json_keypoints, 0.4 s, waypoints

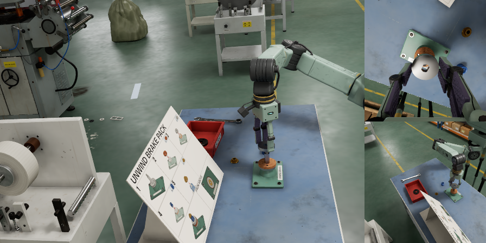R 599 216 129, 0 0 -100, 50 -86 0, 53. Base. Camera 452 1423 830, 29 -85 -44, -96 -26 -13
{"arm": {"points": [598.3, 216.4, 249.4, 580.3, 247.7, 129.3, 617.1, 184.8, 129.5]}, "base": [0.0, 0.0, 0.000]}

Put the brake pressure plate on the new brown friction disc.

{"arm": {"points": [597.2, 217.5, 244.9, 581.0, 245.8, 124.9, 613.9, 189.6, 124.8]}, "base": [0.0, 0.1, 0.000]}
